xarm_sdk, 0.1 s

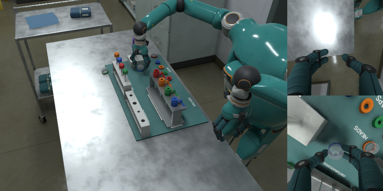R 481 -397 60, 1 0 -100, -70 72 0, 32, tips 0 -25 145, 12 24 146, -12 24 147. L 400 337 252, 1 0 -100, -98 17 -1, 34, tips 0 26 145, 12 -25 147, -12 -25 146. Base. Camera 857 822 945, -23 -72 -65, -95 31 0
right.set_servo_cartesian([480.7, -396.8, 59.5, -179.8, 0.4, -135.9])
right.set_gripper_position(216)
right.move_thumb(0.0, -25.2, 144.9)
right.move_index(11.5, 23.7, 146.3)
right.move_middle(-11.5, 24.3, 146.5)
left.set_servo_cartesian([400.4, 337.0, 251.6, -179.4, 0.3, -99.9])
left.set_gripper_position(231)
left.move_thumb(0.0, 26.2, 145.3)
left.move_index(11.5, -25.4, 146.8)
left.move_middle(-11.5, -25.0, 146.5)
base.move(0.0, 0.0, 0.0)

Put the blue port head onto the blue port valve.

right.set_servo_cartesian([478.2, -369.1, 86.9, -179.6, 0.1, -114.8])
right.set_gripper_position(115)
right.move_thumb(0.0, -14.1, 141.3)
right.move_index(11.5, 15.0, 143.7)
right.move_middle(-11.5, 14.9, 143.8)
left.set_servo_cartesian([400.4, 337.1, 251.3, -179.5, 0.2, -99.9])
left.set_gripper_position(230)
left.move_index(11.5, -25.2, 146.4)
left.move_middle(-11.5, -24.8, 146.4)
base.move(-0.2, -0.1, 0.0)
